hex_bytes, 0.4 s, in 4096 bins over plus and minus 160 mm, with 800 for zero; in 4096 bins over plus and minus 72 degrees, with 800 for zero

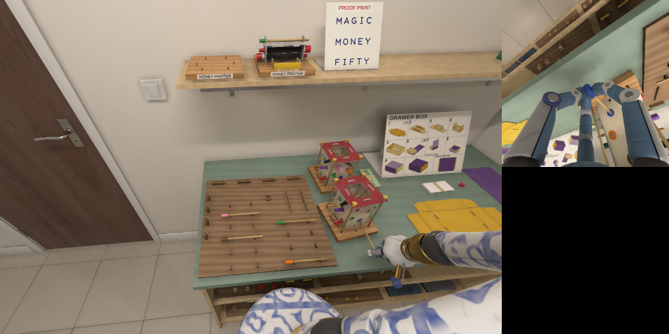R 427 696 327, -2 92 39, -55 -34 77, 6, tips 0 -6 146, 18 10 145, -5 4 145. Base. Head -2 43. Camera 1563, 0 68 73, 100 0 0

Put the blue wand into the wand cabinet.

7C186E82E806804800FFF800800800800800800800800800800800800800800
